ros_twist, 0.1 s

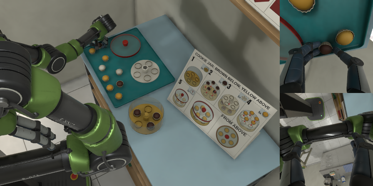R 276 -196 1496, 0 0 -100, 100 0 0, 126, tips 0 -75 146, 12 74 147, -12 74 147. L 434 660 845, 3 28 -96, -99 13 0, 30, tips 0 24 145, 12 -23 146, -12 -24 147. Base. Camera 501 -460 2037, 8 54 -84, 99 -17 -2

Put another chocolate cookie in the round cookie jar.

right_twist: {linear: {x: 0.000, y: 0.000, z: 0.000}, angular: {x: 0.00, y: 0.00, z: 0.00}}
right_gripper: {position: 0.126}
right_thumb: {thumb_x: 0.000, thumb_y: 0.000, thumb_z: 0.000}
right_index: {index_x: 0.000, index_y: 0.000, index_z: 0.000}
right_middle: {middle_x: 0.000, middle_y: 0.000, middle_z: 0.000}
left_twist: {linear: {x: 0.000, y: 0.000, z: 0.000}, angular: {x: 0.00, y: 0.00, z: 0.00}}
left_gripper: {position: 0.015}
left_thumb: {thumb_x: 0.000, thumb_y: 0.000, thumb_z: 0.000}
left_index: {index_x: 0.000, index_y: 0.000, index_z: 0.000}
left_middle: {middle_x: 0.000, middle_y: 0.000, middle_z: 0.000}
cmd_vel: {linear: {x: 0.000, y: 0.000}, angular: {z: 0.00}}
